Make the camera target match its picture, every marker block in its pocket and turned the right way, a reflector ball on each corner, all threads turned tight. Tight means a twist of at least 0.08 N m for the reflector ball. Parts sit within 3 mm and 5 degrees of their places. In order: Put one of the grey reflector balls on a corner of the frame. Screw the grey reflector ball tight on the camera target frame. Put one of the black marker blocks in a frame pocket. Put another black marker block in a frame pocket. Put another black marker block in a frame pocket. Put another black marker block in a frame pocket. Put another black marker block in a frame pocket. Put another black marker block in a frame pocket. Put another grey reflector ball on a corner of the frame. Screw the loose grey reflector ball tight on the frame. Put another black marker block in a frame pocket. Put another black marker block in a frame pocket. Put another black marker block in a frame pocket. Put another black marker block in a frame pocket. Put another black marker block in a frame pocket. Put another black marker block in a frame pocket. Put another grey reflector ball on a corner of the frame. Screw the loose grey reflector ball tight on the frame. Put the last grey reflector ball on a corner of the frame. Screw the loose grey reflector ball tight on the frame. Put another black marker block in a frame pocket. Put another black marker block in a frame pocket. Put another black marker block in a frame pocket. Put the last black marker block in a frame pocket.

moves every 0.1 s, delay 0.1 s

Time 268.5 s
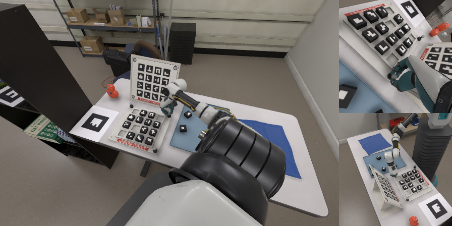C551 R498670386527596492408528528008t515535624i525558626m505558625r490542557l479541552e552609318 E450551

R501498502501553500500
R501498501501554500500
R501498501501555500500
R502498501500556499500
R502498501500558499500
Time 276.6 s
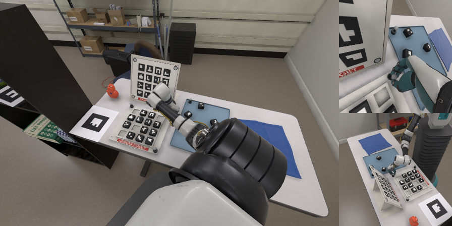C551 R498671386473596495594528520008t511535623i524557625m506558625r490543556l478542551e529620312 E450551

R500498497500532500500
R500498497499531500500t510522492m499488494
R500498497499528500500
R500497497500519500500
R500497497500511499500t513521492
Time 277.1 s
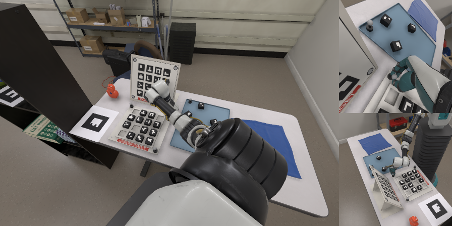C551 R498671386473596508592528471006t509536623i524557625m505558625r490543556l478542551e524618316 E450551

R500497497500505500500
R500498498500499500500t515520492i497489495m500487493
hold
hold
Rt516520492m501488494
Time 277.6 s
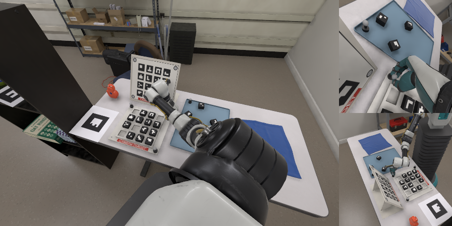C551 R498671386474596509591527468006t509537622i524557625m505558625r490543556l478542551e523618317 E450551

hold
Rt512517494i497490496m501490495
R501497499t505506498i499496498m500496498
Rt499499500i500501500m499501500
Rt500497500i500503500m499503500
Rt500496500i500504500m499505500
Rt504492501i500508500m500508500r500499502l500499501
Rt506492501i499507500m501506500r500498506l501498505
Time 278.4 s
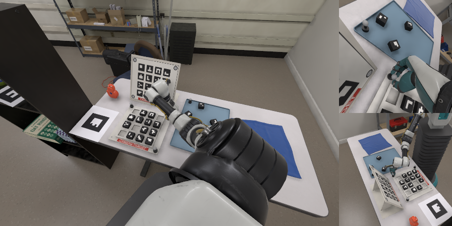C551 R498671386474596509591527468012t508534623i524561625m505561625r490543556l478542551e523618317 E450551

Rt505495501i499504500r500499505l500499504
Rt503498501r500499503l500499503
Rm501500500r500498503l501498503
R500498498r500498504l501498503
hold
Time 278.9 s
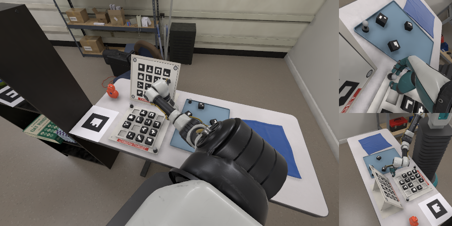C551 R498670386474596509591527468026t514526624i524567625m506567625r490540562l479539556e523617317 E450551

Rt501500500
R500498499r500501501l500501501
Rr500501501
Rr500501501l500501501
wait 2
R501498499501497503500
R501498498502493506500
R502498498503494509500
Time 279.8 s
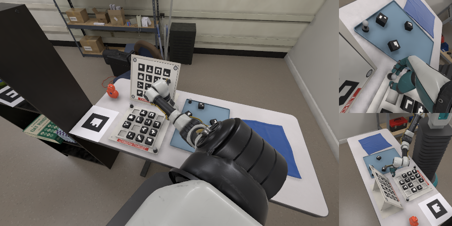C551 R498670386472595509591530470025t515527624i524567625m506567625r490540566l478539559e526618316 E450551

R502499498503497510500
R502498499502500507500
hold
R499498499500500501500
hold
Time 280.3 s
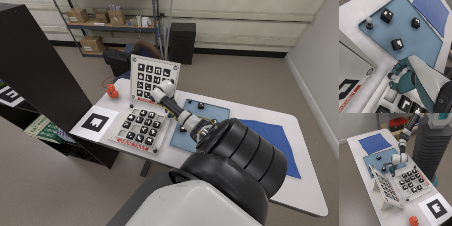C551 R498670386461591511588540475025t515527624i524567625m506567625r490540566l478539559e533617316 E450551

hold
R500491499t500497500i500504500m500503500
R501483499500499500500
R503478502501495500500i500503500
R508479505502490499500
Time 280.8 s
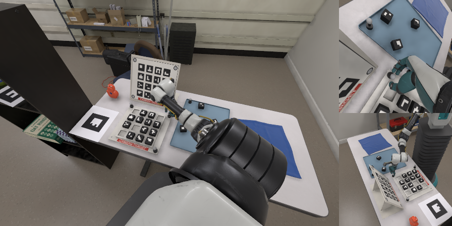C551 R498668385461591511588541475030t515525624i524569625m506569625r490540566l478539559e535617316 E450551

R516484510503480498500
R525490514505470497500
R534494518506461495500
R538494521507455493500
R539494523507452491500
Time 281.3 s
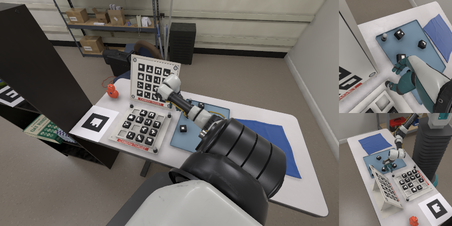C551 R510661392463593499591536522032t515524624i524570625m506570625r490540566l478539559e552609319 E450551

R536495523508451490500
R532496525508451490500
R529497528508452489500
R527499533509455489500
R526501536511460490500
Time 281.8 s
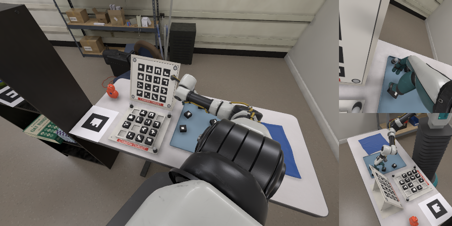C551 R526660403484598489554518582032t515524624i524570625m506570625r490540566l478539559e566597320 E450551

R521504534510470492500
R516506527509480495500
R509507517506489497500
R504507508
R500508501501499500500
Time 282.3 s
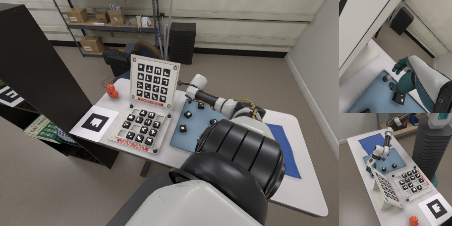C551 R537663418500600499510501599032t515524624i524570625m506570625r490540566l478539559e566596321 E450551

R499508499
hold
hold
hold
hold
R499500499
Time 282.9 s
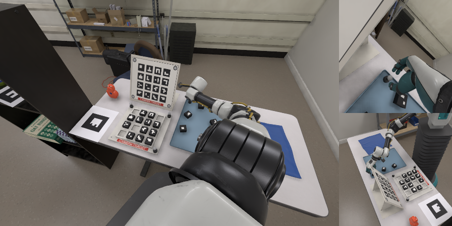C551 R537666419500600500509500600032t515524624i524570625m506570625r490540566l478539559e564599320 E450551

R498501500
R498502499
R499503499
R499506499
R499509499
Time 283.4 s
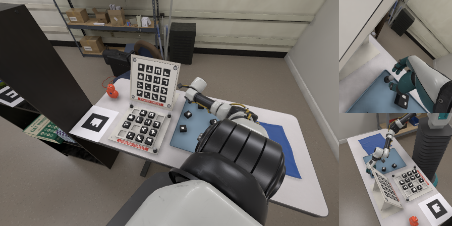C551 R536668419500600500509500600032t515524624i524570625m506570625r490540566l478539559e562601320 E450551

R499508499
R500506498
hold
R499500499
hold
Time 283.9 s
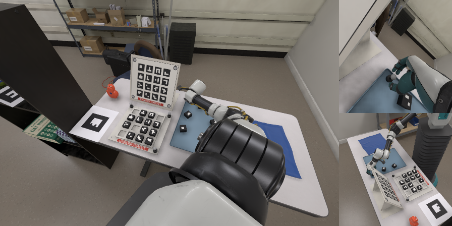C551 R536672419500600500509500600032t515524624i524570625m506570625r490540566l478539559e559603320 E450551

R499498499
hold
Rt500505500i500496500m500496500
R500499499
Rt500505500i500496500m500496500
Rt500504500i500496500m500496500
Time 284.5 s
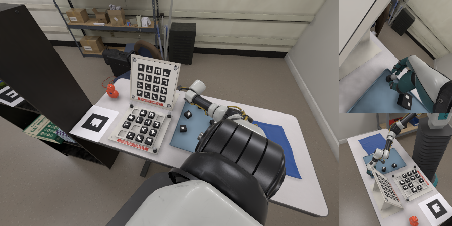C551 R536672420500600500509500600024t515528624i524567625m506567625r490540566l478539559e559604320 E450551

Rt500504500i500496500m500496500
Rt500504500i500496500m500496500
Rt500504500i500496500m500495500
Rt500504500i500496500m500495500
Rt500499500i500495500m500495500
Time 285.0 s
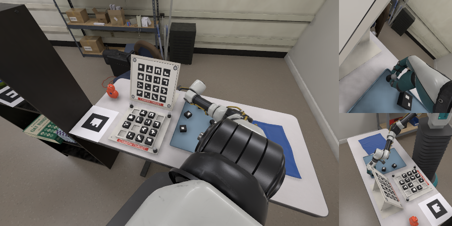C551 R536672420500600500509500600014t515532625i524562625m506561625r490540566l478539559e559604320 E450551

Rt500503499i500499499m500500499
Rt501508498i499498499m500499499r500500499l500500499
Rt501514496i499498499m500498498r500500497l501500497
R499493499i499496499m500496498
R499484499i499494498m500494498r500500497
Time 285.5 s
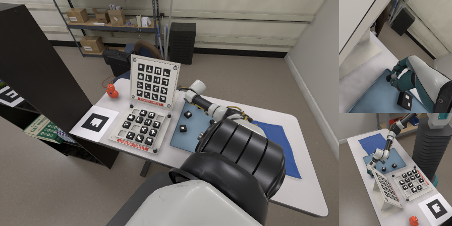C551 R536672419500600500509500600011t515535624i524562625m506560625r490540564l479539557e559604320 E450551

R500472499t501509497i499493498r500500497l501501498
R500461500l501501498
R498453503501500500500r500500497l500500498
R496448508t501510497r500500497l500500498
R493445515502499500500
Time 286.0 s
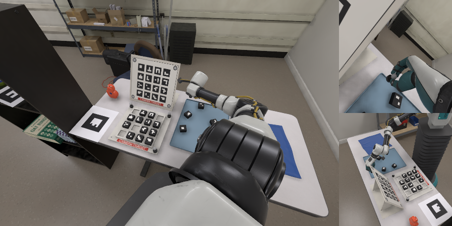C551 R536656421500600501509499600010t515534624i524560625m507559625r490540560l479540554e567593322 E450551

R490441523503499500500m499496498r500501497l500501498
R489437527504498500500
R488431526504497500500
R488426521503496500500
R487423515502494500500r499501499l500501499
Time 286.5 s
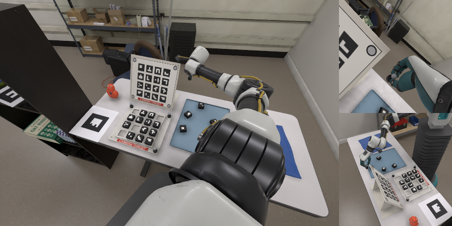C551 R531626433500600506506494600010t515534624i524560625m506559625r490541557l479541552e568579331 E450551

R480428505500489500500
R469438494497482499500
R455457483494475497500
R443480475493471496500
R435500471494469495500
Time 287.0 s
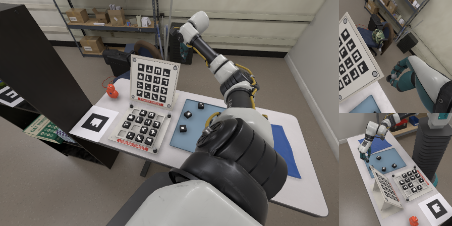C551 R513597430501600501472500596010t515534624i524560625m506559625r490542556l478542551e553578339 E450551

R434512469495469495500
R433519467495469496500
R435522466496471496500
R437523465497472497500
R439523463497472498500
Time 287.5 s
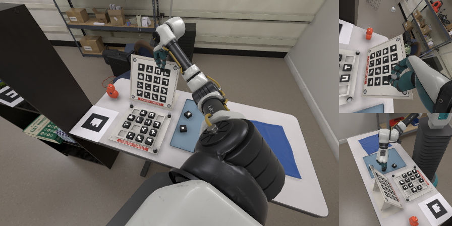C551 R481606414510599496429510570010t515534624i524560625m506559625r490542556l478542551e530592339 E450551

R439524460498472498500
R440525458498473499500
R442524457498474499500
R445524455498474500500
R446525452499473501500
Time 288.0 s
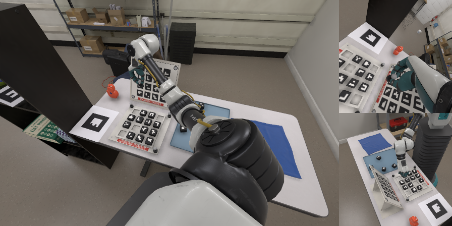C551 R452619394514599498405514530010t515534624i524560625m506559625r490542556l478542551e508602331 E450551

R448527451499473502500
R451527450499474502500
R452528448498474503500
R454529447498473503500
R457531447498472504500
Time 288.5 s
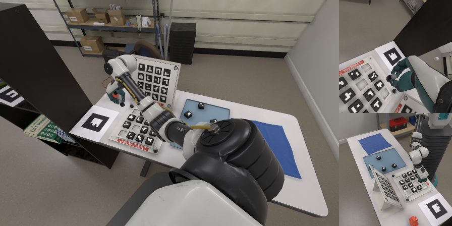C551 R429632372510599501401510488010t515534624i524560625m506559625r490542556l478542551e494608320 E450551

R462533450498473505500
R467536452498474506500
R475537461498478505500
R485538472498483504500
R492537484499490503500
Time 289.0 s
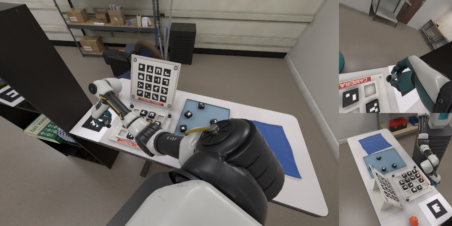C551 R412651350502600501415502447010t515534624i524560625m506559625r490542556l478542551e482611307 E450551

R497534492499495502500t500510497r500501499
R500528497
R501521499
R500513499
hold
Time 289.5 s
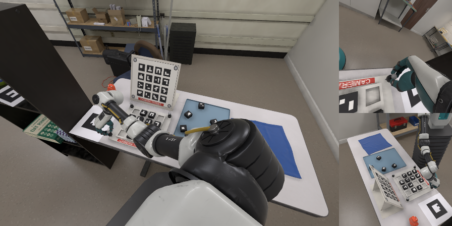C551 R411666348500600499419500442010t514535624i524560625m506559625r490543556l478542551e480611306 E450551

hold
hold
R501498499
hold
hold
hold
R501498499
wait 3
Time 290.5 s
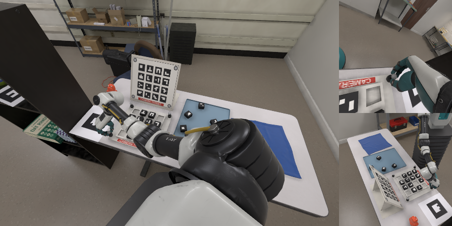C551 R411667348500600500419500442010t514535624i524560625m506559625r490543556l478542551e481611306 E450551

R501499498
R502499497
R502501496
R501503497
R501504498
R500504499
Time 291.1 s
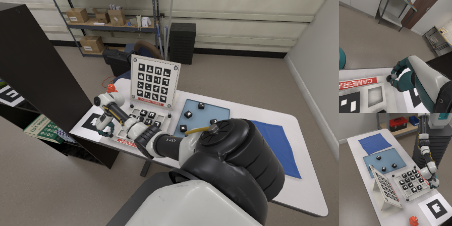C551 R412668347500600500419500442010t514535624i524560625m506559625r490543556l478542551e481612305 E450551

R500503499
hold
hold
R501499498
hold
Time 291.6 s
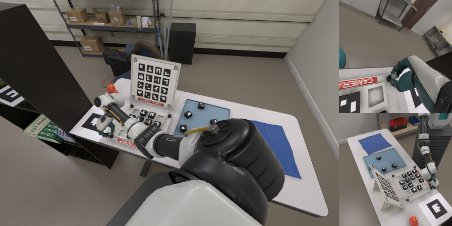C551 R412670347500600500419500442010t514535624i524560625m506559625r490543556l478542551e481612305 E450551

Rt501509498i499494498m500497499
R500498499t501504499i500497499m500499500
R500497499t500499500i500501500m500501500
Rt500498500i500503500m500503500
Rt500496500i500505500m500504500
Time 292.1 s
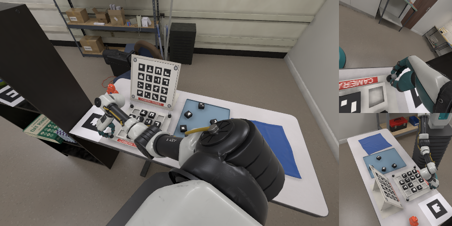C551 R412669347500600500419500442014t514533624i524562625m506560625r490543556l478542551e481612305 E450551

R500498499502495498500t500493500i500507500m500508500r500498502l500499501
R499498499504489496500r500498506l501498505
R498498498509476492500i500503500r500499505l500499504
R498499497514464488500t501498500r500500504l500499503
R498498494518453488500r500500502l500500502
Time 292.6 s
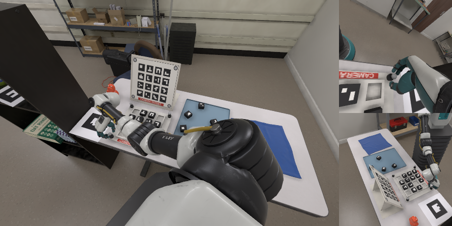C551 R412670347507599509434511426027t514526624i524568625m506568625r490541561l478540555e476608306 E450551

R500498494519448491500r500500502
R502498494518444496500r500500502l501500502
R504498496515443499500r500500502
R504499497512444501500r500500502l500500502
R504499498509447502500r500500502l500500502
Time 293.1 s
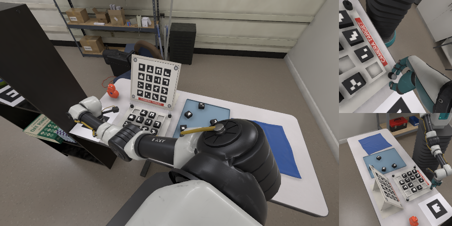C551 R412669347487591540526542413028t515526624i524568625m506568625r490541564l479540558e465602297 E450551

R503499499505456502500r500500502
R502499499503469501500
R501498500501484500500l501499501
hold
R500498499500498500500
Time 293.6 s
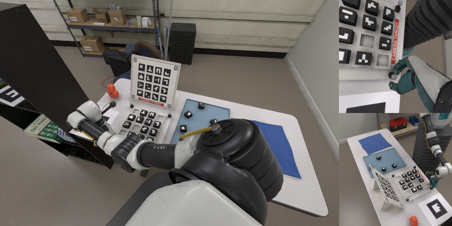C551 R412669347467588534561547436028t515526624i524568625m506568625r490541566l479539560e466606292 E450551

hold
hold
R500499498t500504500i500496500m500496500
R500500498
Rt500504500i500495500m501496500
Rt500504500i500495500m501496500
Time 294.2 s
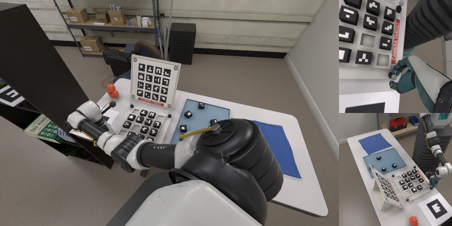C551 R412670347467588533562547437021t515529624i524565625m506565625r490541566l479539560e466606292 E450551

Ri500495500m500496500
R500498499500502500500t500503500i500495500m500495500
R500498499500507500500t500504500i500495500m500495500
R499498499501516500500i500495500m500495500
R498498498501530500500t500504499i499498499m500498499
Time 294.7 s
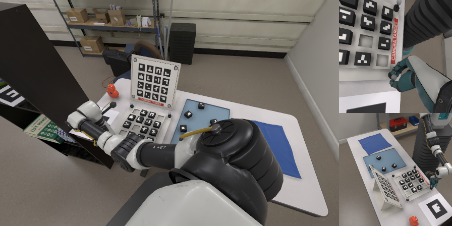C551 R412670347469588535557547433012t515532625i524559626m507560626r490541566l479539560e466606292 E450551

R497498498500543500500t502513495i498494497m499494496r500500498l500501498
R496498499500552500500t503522491i497490495m499490494r500500497l501500497
R496498499500556500500t504523490i498488495m499488494
R496498499500558500500t503522491r500500497l501500497
R496498500500558500500r500500497
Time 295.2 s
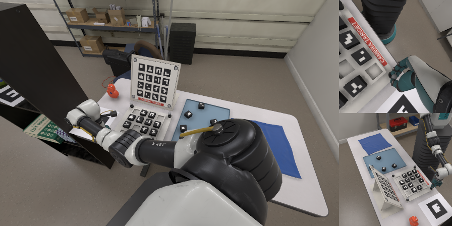C551 R412670347505588546491547412009t515536623i524558625m506560625r490540563l479539557e465603295 E450551

R496498501501557500500t503521492m500488495l500500497
R496498501501558500500i497488496r500500497l500500498
R497497502501558501500
R498497503501558501500r500501497l500501498
R499498503501558500500
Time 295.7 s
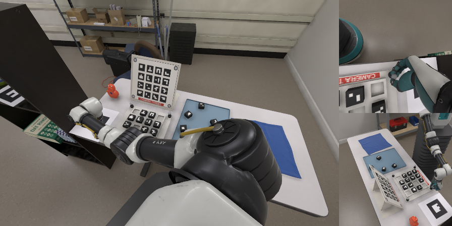C551 R412670347542588521422547459008t515535623i525558625m507559625r490540559l479539554e465603297 E450551

R500498504500558500500
R500498504500558500500i496487495r500501498l500501499
R501498504500558500500
R502498503501558499500
R503497503501558499500r499501499l500501499
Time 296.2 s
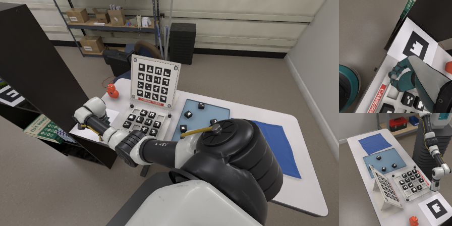C551 R411670347540588476423547544009t516535624i524558625m507558625r490542556l478541552e468606297 E450551

R504497502501558499500
R504497502501557500500
R505497501500558500500
R505498500500558499500
R505498499500558499500
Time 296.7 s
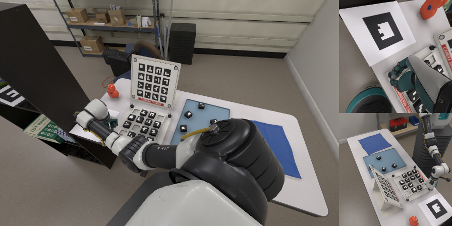C551 R412670347497588453504547588009t516534624i523558625m507558625r490542556l478542551e471611293 E450551

R505497498500558499500
R504497497500558499500
R504497497500558499500
R503497496500558499500
R503497496500557500500
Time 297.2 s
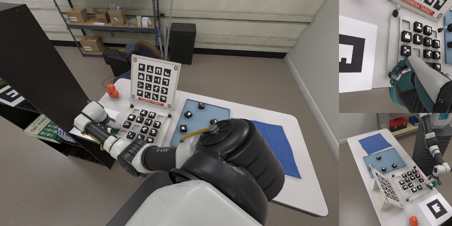C551 R412670347459588477576547544009t516534624i523558625m506558625r490542556l478542551e470610290 E450551

R502497496500555500500
R501497496500552500500
R500497496499540500500
R500497497499526500500
R501497498500513500500
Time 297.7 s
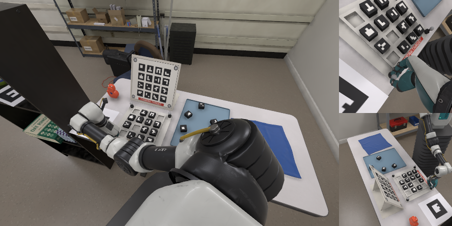C551 R412670347454588511586547479009t515535624i523558625m506558625r490542556l478542551e468608291 E450551

R501497499
hold
hold
R501497499500501500500t501512497i499494498m500495498
Rt501500500i500499500m500499500
R501497499500501500500t500498500i500502500m500502500
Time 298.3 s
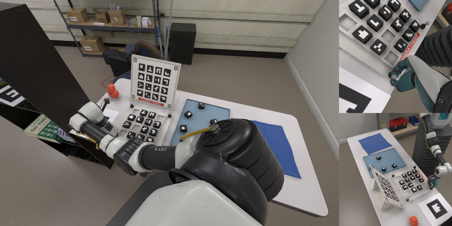C551 R412670347455588514584547474009t515534624i524558625m506559625r490542556l478542551e468608291 E450551

R500498499500499500500t500496500i500504500m500504500
R500498499500492499500t500493499i500508499m500507499r500499502l500499501
R501497500500482499500t500494500i500509500m500507500r501497503l501497503
R501498500500468500500t500497500i500505500m500505500r500498506l500499504
R501499501500456500500m500501500r500499504l501499503
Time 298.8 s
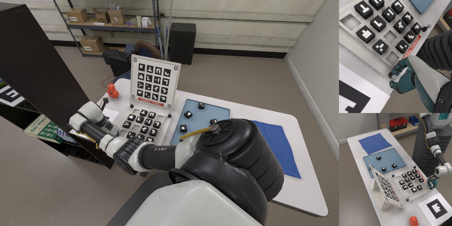C551 R412669347454588507588547488025t515527624i524567625m506567625r490540558l478540553e468609291 E450551

R500499502500448500500i500499500r500500503l500501504
R499498503500444500500m500499500r500500502l501499504
R498498503500442500500r500500502l501499504
R497498502500442500500r500500502
R497498501500442500500r500500502
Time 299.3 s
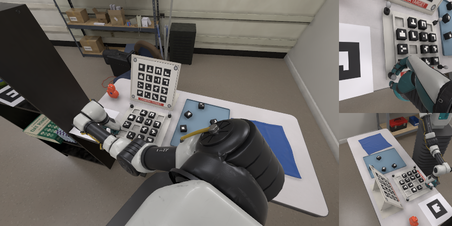C551 R412670348463588470568547556025t515527624i524567625m506567625r490540563l479539558e470610291 E450551

R496498500500442500500r500500502l500500501
R496498499501442500500
R496498499501443501500
R496498498500442501500r500500501
R496498498500442500500
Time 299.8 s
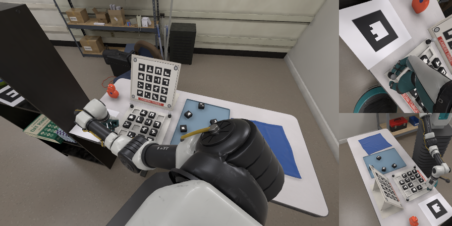C551 R412670347505588453490547588025t515527624i524567625m506567625r490540565l479539560e470610293 E450551

R497498497500442500500
R497498496500442500500
R498498495500442501500
R499498494500442501500
R500498495500442501500
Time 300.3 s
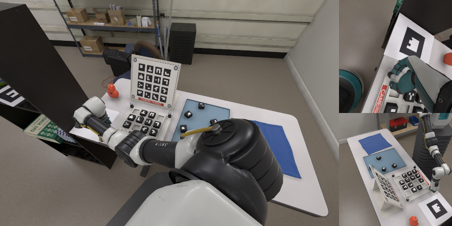C551 R411670347544588483417547531025t515527624i524567625m506567625r490540566l479539560e468606296 E450551

R500498495500442500500
R501499495500442500500
R501498495500442501500
R503498495500443501500
R503498496500443500500
